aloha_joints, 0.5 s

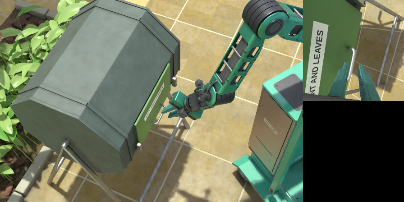R joints -79 47 6 113 32 -6 131, 496 550 205, 49 32 -81, -64 -49 -58, 23. Camera -316 1002 1822, 47 -22 -85, -51 -86 -6
[-1.372, 0.825, 0.112, 1.978, 0.557, -0.099, 2.289, 0.18]

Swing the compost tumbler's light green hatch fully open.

[-1.361, 0.828, 0.124, 1.961, 0.549, -0.089, 2.335, 0.18]
